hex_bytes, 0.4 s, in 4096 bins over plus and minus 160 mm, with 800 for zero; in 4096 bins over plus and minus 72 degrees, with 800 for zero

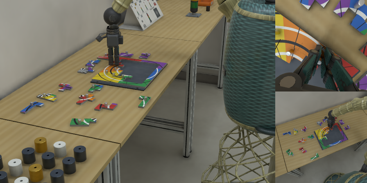R -128 712 1878, 0 100 0, 3 0 100, 11. Base. Camera 747, 0 43 90, 100 1 0

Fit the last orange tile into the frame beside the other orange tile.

800800800800800800C4D800800800
